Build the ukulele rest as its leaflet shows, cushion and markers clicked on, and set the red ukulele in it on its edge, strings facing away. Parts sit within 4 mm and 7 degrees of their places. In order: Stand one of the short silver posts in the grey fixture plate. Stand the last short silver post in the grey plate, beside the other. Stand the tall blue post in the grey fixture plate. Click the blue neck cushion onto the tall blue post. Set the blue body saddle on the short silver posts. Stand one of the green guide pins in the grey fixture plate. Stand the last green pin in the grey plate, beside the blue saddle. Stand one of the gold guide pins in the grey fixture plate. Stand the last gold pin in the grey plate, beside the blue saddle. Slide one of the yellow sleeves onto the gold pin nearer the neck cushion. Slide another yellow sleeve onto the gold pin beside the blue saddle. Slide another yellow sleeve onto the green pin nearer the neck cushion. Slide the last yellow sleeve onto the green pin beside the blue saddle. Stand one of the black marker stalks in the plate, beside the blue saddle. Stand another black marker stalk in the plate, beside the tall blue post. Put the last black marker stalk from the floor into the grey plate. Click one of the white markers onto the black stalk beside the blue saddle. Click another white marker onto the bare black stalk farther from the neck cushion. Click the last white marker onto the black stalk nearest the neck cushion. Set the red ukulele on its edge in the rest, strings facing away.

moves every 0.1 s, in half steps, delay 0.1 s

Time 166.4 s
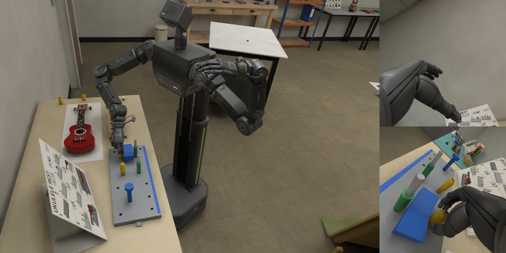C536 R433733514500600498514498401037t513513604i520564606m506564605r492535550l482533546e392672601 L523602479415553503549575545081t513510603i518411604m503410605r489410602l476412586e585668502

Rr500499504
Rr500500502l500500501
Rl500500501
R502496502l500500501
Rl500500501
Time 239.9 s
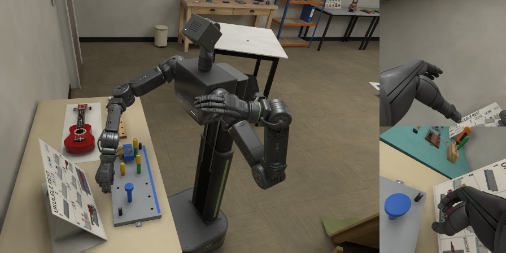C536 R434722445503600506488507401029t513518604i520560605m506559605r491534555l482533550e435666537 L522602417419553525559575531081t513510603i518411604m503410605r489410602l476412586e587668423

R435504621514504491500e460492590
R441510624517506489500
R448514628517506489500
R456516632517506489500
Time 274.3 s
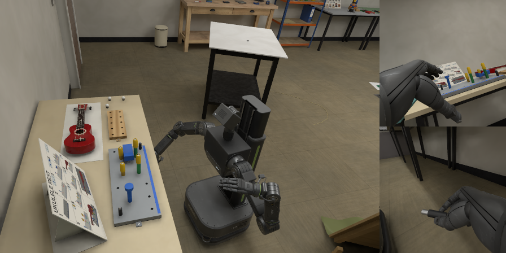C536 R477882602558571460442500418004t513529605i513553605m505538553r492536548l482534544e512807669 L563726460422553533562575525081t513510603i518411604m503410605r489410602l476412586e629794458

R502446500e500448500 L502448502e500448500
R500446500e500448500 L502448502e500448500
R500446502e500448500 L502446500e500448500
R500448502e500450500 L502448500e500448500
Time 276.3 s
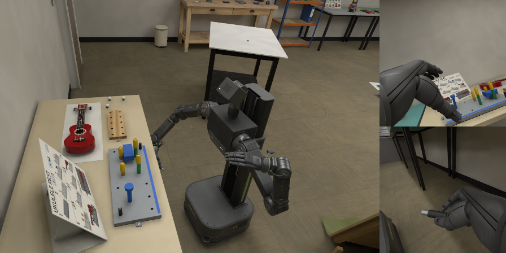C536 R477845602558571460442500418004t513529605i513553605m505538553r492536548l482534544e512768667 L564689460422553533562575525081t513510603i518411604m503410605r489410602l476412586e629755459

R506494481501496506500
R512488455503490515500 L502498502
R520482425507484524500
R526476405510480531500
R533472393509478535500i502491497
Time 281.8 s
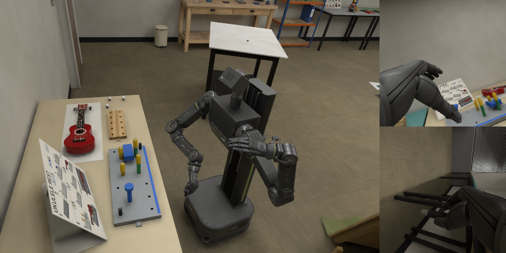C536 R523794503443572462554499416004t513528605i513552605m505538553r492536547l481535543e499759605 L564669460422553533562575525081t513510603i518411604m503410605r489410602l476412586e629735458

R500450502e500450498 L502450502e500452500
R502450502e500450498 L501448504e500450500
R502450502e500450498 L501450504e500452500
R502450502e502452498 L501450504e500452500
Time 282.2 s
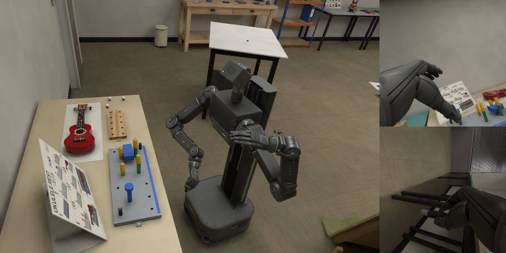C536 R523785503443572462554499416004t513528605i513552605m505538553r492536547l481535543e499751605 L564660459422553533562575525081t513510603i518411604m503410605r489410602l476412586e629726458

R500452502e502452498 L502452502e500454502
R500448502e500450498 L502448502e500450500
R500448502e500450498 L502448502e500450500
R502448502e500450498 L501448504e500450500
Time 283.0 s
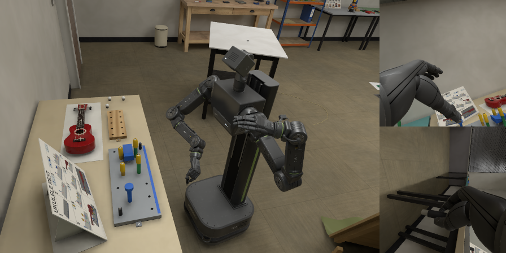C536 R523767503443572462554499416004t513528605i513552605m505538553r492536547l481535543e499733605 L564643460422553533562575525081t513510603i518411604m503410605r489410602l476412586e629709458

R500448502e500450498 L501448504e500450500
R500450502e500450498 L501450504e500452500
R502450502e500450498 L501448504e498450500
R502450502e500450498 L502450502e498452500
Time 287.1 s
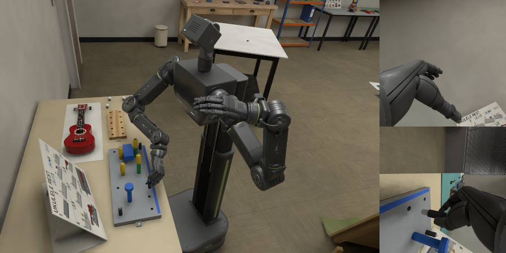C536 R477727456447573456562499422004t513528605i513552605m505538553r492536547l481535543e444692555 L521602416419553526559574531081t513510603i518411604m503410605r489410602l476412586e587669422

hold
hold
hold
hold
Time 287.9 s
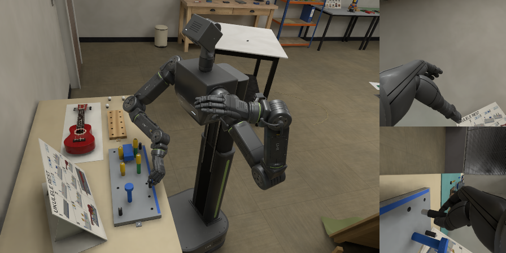C536 R478727456447572456562499422004t513528605i513552605m505538553r492536547l481535543e445692555 L522602417419553525559575531081t513510603i518411604m503410605r489410602l476412586e587669422

hold
R498516500
R498532498
R497540497
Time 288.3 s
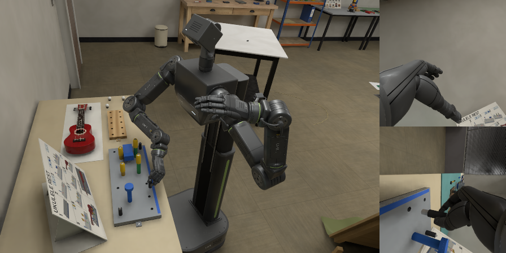C536 R478728456447572456562499422004t513528605i513552605m505538553r492536547l481535543e445692555 L522602417419553526559575531081t513510603i518411604m503410605r489410602l476412586e587669422

R498534498
R498522498
hold
hold
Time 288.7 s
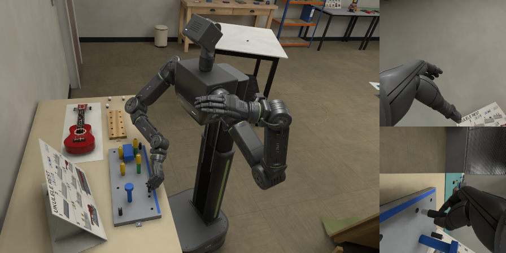C536 R477734455447572456562499422004t513528605i513552605m505538553r492536547l481535543e447694556 L522602417419553525559575531081t513510603i518411604m503410605r489410602l476412586e587668422

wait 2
R501500504
R501504504
R501506504
R500508502
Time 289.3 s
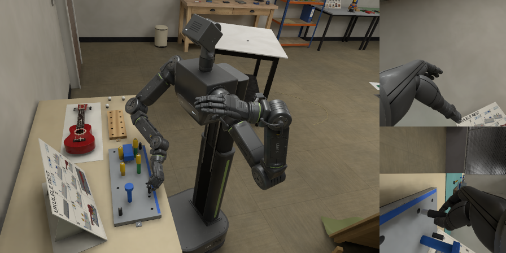C536 R477735455447572456562499422004t513528605i513552605m505538553r492536547l481535543e447694556 L522602417419553525559575531081t513510603i518411604m503410605r489410602l476412586e587669422

R500510502
R500512502
R502512502498500502500
R502512502
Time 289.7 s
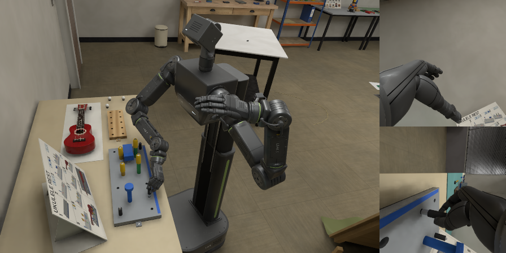C536 R477737455447572456562499422004t513528605i513552605m505538553r492536547l481535543e448695556 L522602417419553525559575531081t513510603i518411604m503410605r489410602l476412586e587669422

R502512502
R502512502500500500500
R502512502
R502512502
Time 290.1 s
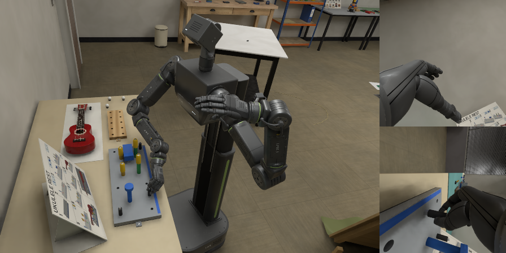C536 R477740455446572456562498422004t513528605i513552605m505538553r492536547l481535543e449696556 L522602417419553525559575531081t513510603i518411604m503410605r489410602l476412586e587668422

R499512504t502508497
R499512504
hold
R502504502
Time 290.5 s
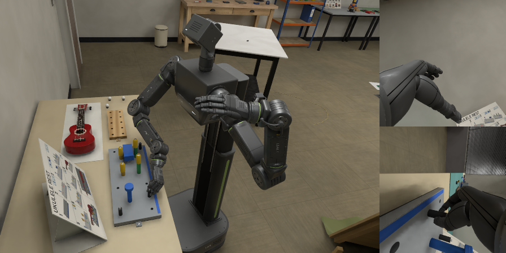C536 R477742455446572456562498422004t514529604i513552605m505538553r492536547l481535543e450697557 L522602417419553525559575531081t513510603i518411604m503410605r489410602l476412586e587668422

hold
Rt501508498i501491498
Rt502510497i502490497
Rt501508498i501491498
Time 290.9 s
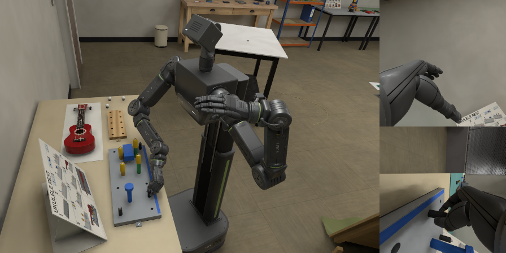C536 R477742455446572456562498422004t513529604i513553605m505538553r492536547l481535543e450697557 L522602417419553525559575531081t513510603i518411604m503410605r489410602l476412586e587669422

R502498502t501503499i501497499
Rt500499500i500501500
R500496502t500498500i500501500
R499494504i500502500
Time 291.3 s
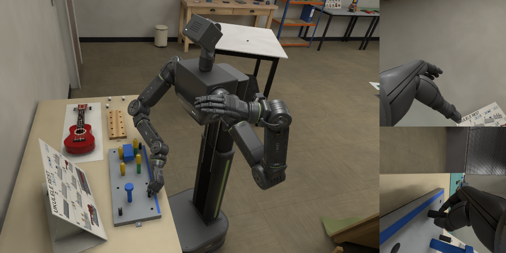C536 R477742455446572456562498422006t513528604i513554605m505538553r492536547l481535543e450697557 L522602417419553525559575531081t513510603i518411604m503410605r489410602l476412586e587669422

Rt501498500i500502500
R502492502t500495500i500504500m500500501r500499501l500499501
R502476502t500495500i500504500m500500503r500500503l500500502
R502458502t500495500i500502500m500500505r500499504l500499503
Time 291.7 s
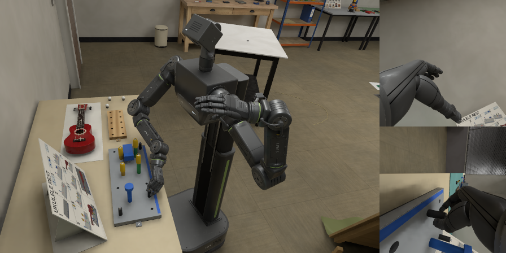C536 R477741455446572456562498422010t513524604i513557606m505538553r492536548l481535544e450697557 L522602417419553525559575531081t513510603i518411604m503410605r489410602l476412586e587668422

R500452502m500500505r500497504l501498504
R500458502t500499500m500500505r500498505
R500474502m500500502l501499502
R500486502m500500502l500500501
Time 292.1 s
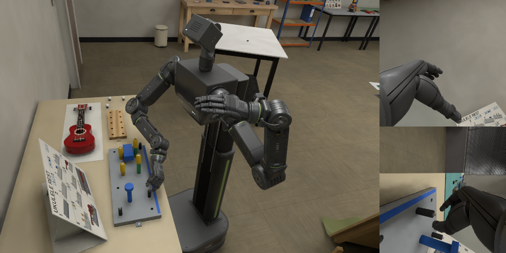C536 R477734455446572456562498422014t513521604i513558606m505537559r492534553l482533548e447695556 L522602417419553525559575531081t513510603i518411604m503410605r489410602l476412586e587669422

Rr500500502l500500501
Rm500500502l500500502
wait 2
Rt500496501i500505501m500500504
Rt499487502i501515502m499502518
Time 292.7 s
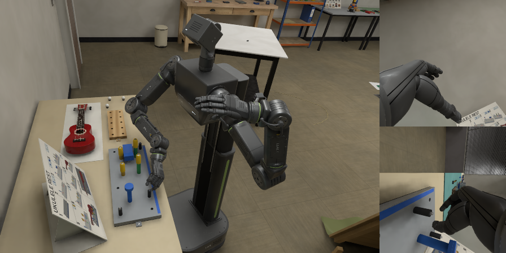C536 R477733455446572456562498422014t513521604i513558606m505537561r492534556l482533550e447694556 L522602417419553525559575531081t513510603i518411604m503410605r489410602l476412586e587668422

Rt500477501i504524500m498519536
Rt500474498i504525497m498540539
Rt500480497i505517497m501549526
Ri504509498m502534508
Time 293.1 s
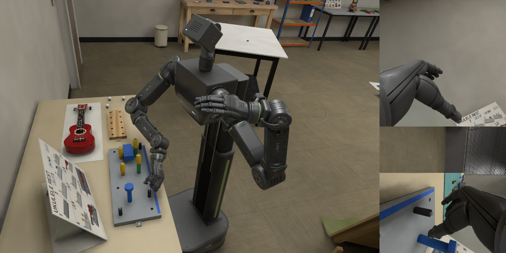C536 R477733455446572456562498422053t513501606i516580606m503552596r492534556l482533550e447694556 L522602417419553525559575531081t513510603i518411604m503410605r489410602l476412586e587668422

Rm502519500
hold
R502496502t500502501i501497501m500496500
R501478504t500508501i500492501m500488500
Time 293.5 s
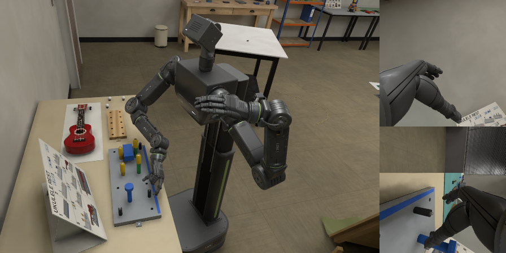C536 R477733455446572456562498422081t512490603i520589604m505589605r492534556l482533550e447694556 L522602417419553525559575531081t513510603i518411604m503410605r489410602l476412586e587668422

R502454502t500511501i500489501m500488500e482478488
R500432502t500512501i500488500m500488500
R499422504i500489500m500488500
R490430510500504498500i500489500m500489500
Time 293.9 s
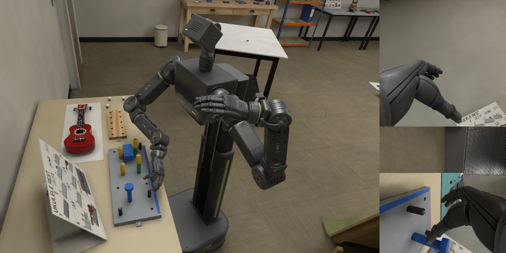C536 R477726455446572456562498422065t512499605i520578605m505576605r492534556l482533550e444691555 L522602417419553525559575531081t513510603i518411604m503410605r489410602l476412586e587669422

R477444520502510498500t500503498i500494500m500495500
R453460537503520497500t500507499i500496500m500497500
R431472555504528493500t500509500i500496500
R413482571506536491500t500503500m500496500l500500499
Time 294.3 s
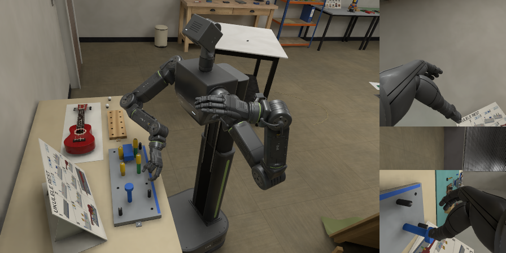C536 R473716458445573459558499419048t512506605i520568605m505566605r492534556l482533550e440687555 L522602417419553526559575531081t513510603i518411604m503410605r489410602l476412586e587669422

R403486580506542489500t500501500i500498500m500499500l501500500e474486572
R402490585506544489500t500501500i500499500m500499500e477484577
R404494586504544489500t501509499i500496499m500497499r500500499l500500499e483484580
R405496588504544489500t500502500i501500500m500501500r499500500l499500500e489486581
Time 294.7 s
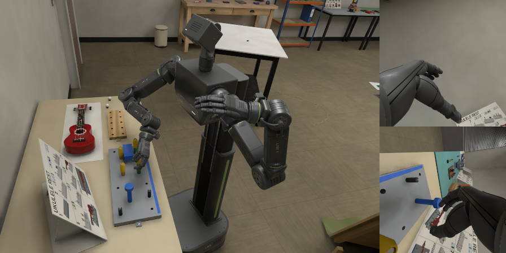C536 R457713471442578475538498407041t512511605i520565605m505564605r492534556l483533550e436685568 L522602417419553526559575531081t513510603i518411604m503410605r489410602l476412586e587669422

R407498591503546488500t500501500i500501500l499500500e493484582
R409498593503546488500l500500501
R412500594503546488500
R416502597501544488500r501500500
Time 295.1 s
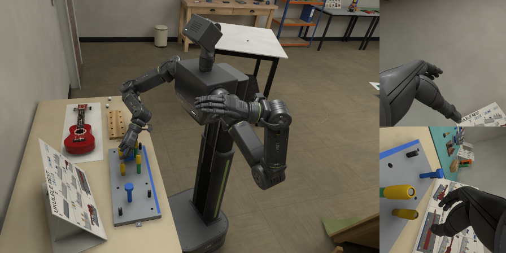C536 R440713487444582492511498401038t513514605i520565605m505565605r491534555l481533550e434682583 L522602417419553526559575531081t513510603i518411604m503410605r489410602l476412586e587669422

R420502597501544488500
R421502600499544487500
R423502600499544487500
R427504601498544489500e512462576
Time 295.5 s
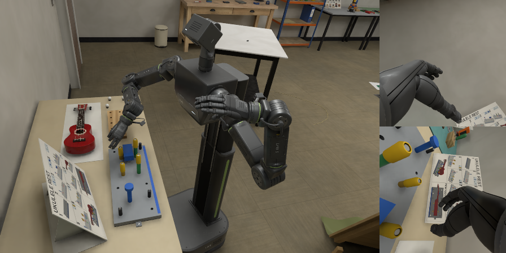C536 R426713504451587506485498401039t513514605i520565605m505565605r492534556l482533550e435678598 L522602417419553526559575531081t513510603i518411604m503410605r489410602l476412586e587669423

R431504602498544489500e515460573
R435506605496544489500e517456571
R436506607494544489500
R438506609494544489500
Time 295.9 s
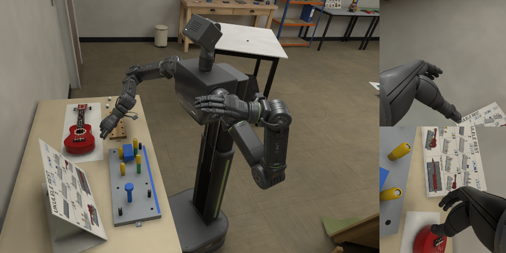C536 R413714522461590517459499409039t513514605i520565605m505565605r492534555l482533550e438671612 L522602417419553526559575531081t513510603i518411604m503410605r489410602l476412586e587669423

R442506610494544491500
R446508611494544491500
R447510613494544491500
R451508614491544492500
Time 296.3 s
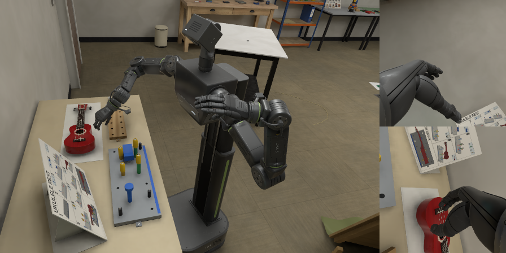C536 R403716542472594522436499423039t513514605i520565605m505565605r492534555l482533550e443662624 L522602417419553526559575531081t513510603i518411604m503410605r489410602l476412586e587669422

R455510615491544492500
R456510617489544494500
R460512618489544494500
R464512621489544494500
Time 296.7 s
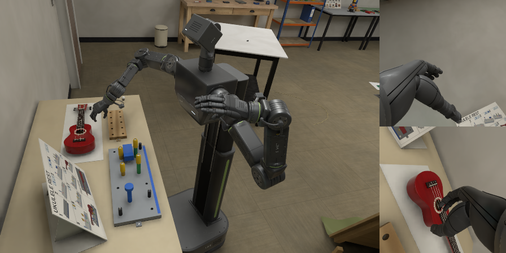C536 R394718562484596522418499443039t513514605i520565605m505565605r492534555l482533550e448653632 L522602417419553526559575531081t513510603i518411604m503410605r489410602l476412586e587669422

R468514622489544494500
R469514624489544496500
R471516625491544496500
R475518628490544498500
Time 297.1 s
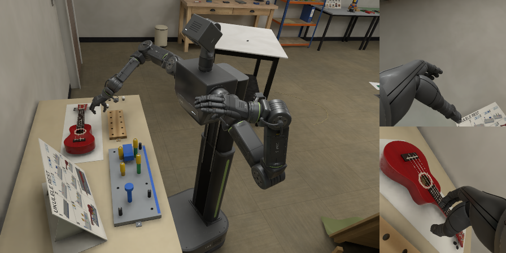C536 R388721583493598519406500467039t513514605i520565605m505565605r492534555l482533550e453644637 L522602417419553525559575531081t513510603i518411604m503410605r489410602l476412586e587669422

R479518628488544497500
R482522631488544499500
R486524632488542499500
R490526631489542502500
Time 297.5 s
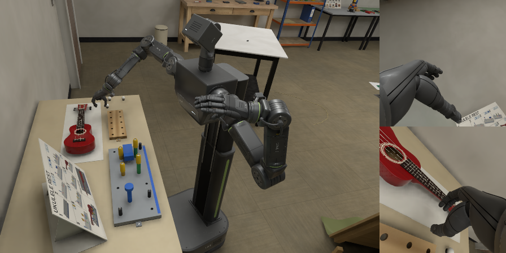C536 R384725605499599512400500494039t513514605i520565605m505565605r492534555l482533550e456638639 L522602417419553525559575531081t513510603i518411604m503410605r489410602l476412586e587669422

R492528631489542502500
R496534626489542502500
R497540618489538502500
R499542598493532503500
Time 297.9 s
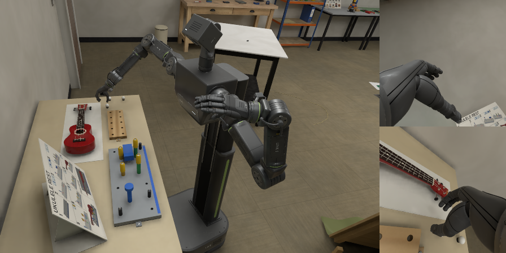C536 R382730628501600505402500519039t513514605i520565605m505565605r492534555l482533550e457636640 L522602417419553525559575531081t513510603i518411604m503410605r489410602l476412586e587669422

R500544578495524503500
R501540551497516503500
R502534529498510502500
R501522513
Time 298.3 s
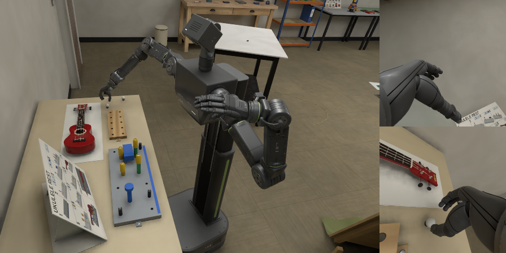C536 R381738643500600500406501535039t513514605i520565605m505565605r492534555l482533550e456641639 L522602417419553525559575531081t513510603i518411604m503410605r489410602l476412586e587669422

hold
R502502500
hold
hold
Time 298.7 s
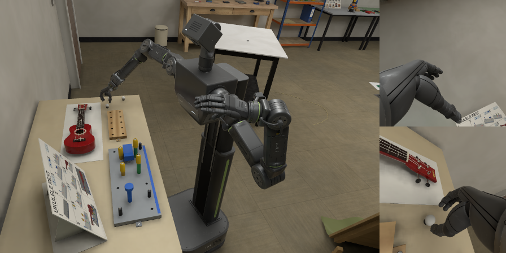C536 R381741645500600499407501537039t513514605i520565605m505565605r492534555l482533550e455643639 L522602417419553525559575531081t513510603i518411604m503410605r489410602l476412586e587669422

hold
hold
hold
R502498498
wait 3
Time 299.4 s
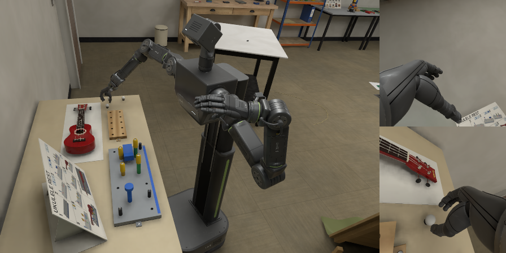C536 R382741644500600500407500537039t513514605i520565605m505565605r492534555l482533550e455643639 L522602417419553525559575531081t513510603i518411604m503410605r489410602l476412586e587669422

R502514498
R505528497502500502500
R505542497
R504544501
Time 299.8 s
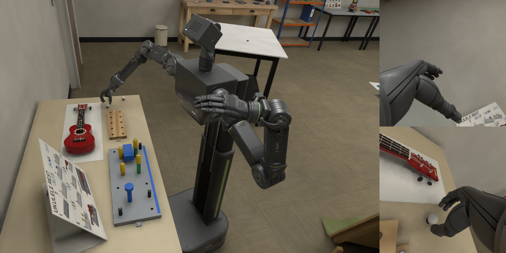C536 R382744644500600500407500537039t513514605i520565605m505565605r492534555l482533550e455645639 L522602417419553525559575531081t513510603i518411604m503410605r489410602l476412586e587669422

R504540501
R502530500
hold
hold
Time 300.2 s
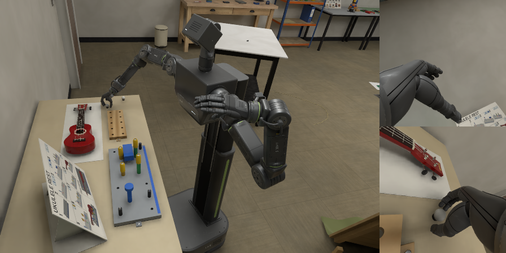C536 R382750644500600500407500537039t513514605i520565605m505565605r492534555l482533550e454650637 L522602417419553525559575531081t513510603i518411604m503410605r489410602l476412586e587669422

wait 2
Rt500505500i500495500m500495500
hold
Rt500505500i500495500m500495500
Rt500505500i500495500m500495500
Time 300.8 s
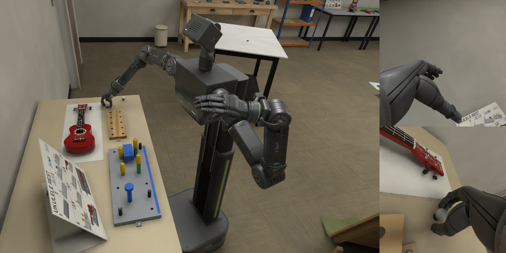C536 R382751644499600500407499537033t513516605i520562605m505562605r492534555l482533550e454651637 L522602417419553525559575531081t513510603i518411604m503410605r489410602l476412586e587669422

Rt500505500i500495500m500495500
Ri500495500m500495500
Rt500505500i500495500m500495500
Rt500505500i500495500m500495500
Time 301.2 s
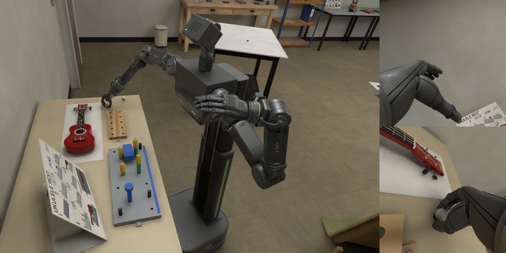C536 R382751644499600500407499537022t513522605i520556605m505556605r492534555l482533550e454651637 L522602417419553525559575531081t513510603i518411604m503410605r489410602l476412586e587669422

Rt500505500i500495500m500495500
Rt500501500i500494500m500495500
Rt500507498i499497499m500497499l500500499
R502500500t501515495i499494498m500495497r500500498l500500498
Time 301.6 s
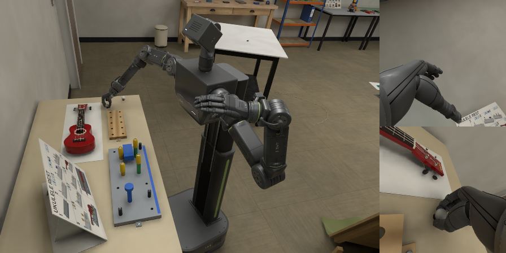C536 R382751644499600500407499537015t513524605i520552606m505552606r492534555l482533550e454651637 L522602417419553525559575531081t513510603i518411604m503410605r489410602l476412586e587669422

Rt502522492i498493497m499493496l501500498
Ri499492497m499492496r500500497l501500498
R500488498i498490497m499491496l501501498
R501468494500498500500t502517494i499489496r500500498
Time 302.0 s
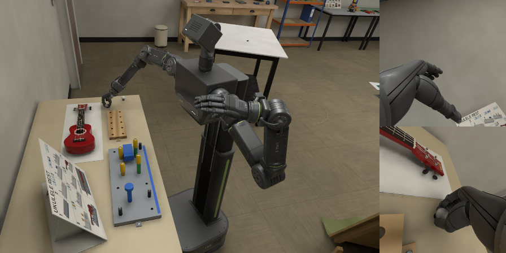C536 R382751644499600500407499537011t513528604i520552605m505551605r492534553l482533548e454651637 L522602417419553525559575531081t513510603i518411604m503410605r489410602l476412586e587669422

R499448475500488500500r500500498l500500498
R497438446500476500500r500500498l500500498
R496440421500466500500
R497448407500458500500r499500498l500500498
